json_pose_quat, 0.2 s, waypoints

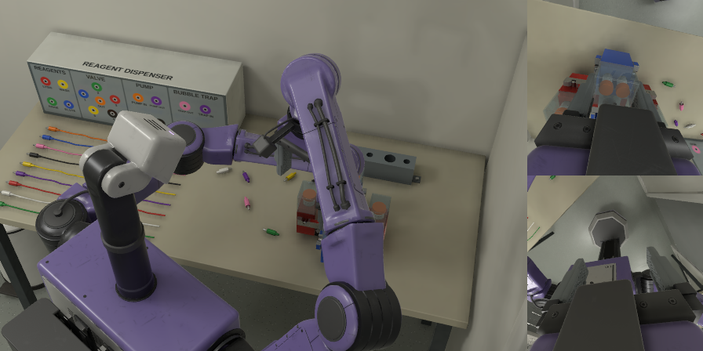R 334 -131 560, 0 0 -100, 0 -100 0, 94. L 572 -30 146, 0 0 -100, -45 89 0, 57. Base. Camera -290 -631 1414, 50 48 -72, 68 -74 -2
{"right": {"position": [0.334, -0.131, 0.560], "rotation": [0.000, -1.000, 0.000, 0.000], "gripper": 0.094}, "left": {"position": [0.572, -0.030, 0.146], "rotation": [0.002, -0.229, 0.973, 0.001], "gripper": 0.057}, "base": [0.000, 0.000, 0.000]}

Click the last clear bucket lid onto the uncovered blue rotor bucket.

{"right": {"position": [0.333, -0.131, 0.560]}, "left": {"position": [0.571, -0.030, 0.143], "gripper": 0.047}}
